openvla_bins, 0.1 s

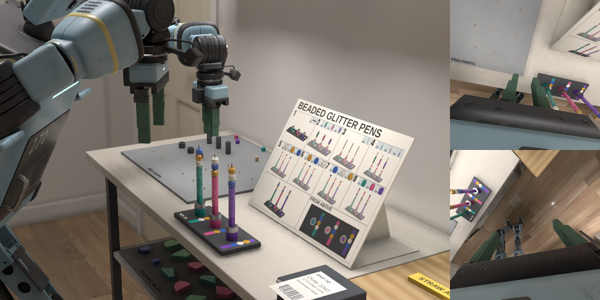R -132 -41 1219, 0 95 30, -11 30 -95, 110. L -36 -52 1741, 1 96 29, 48 25 -84, 28. Base. Camera 1454, 0 -96 -30

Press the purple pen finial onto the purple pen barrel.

128 128 128 128 128 128 255 131 127 146 128 128 128 64 128 128 128
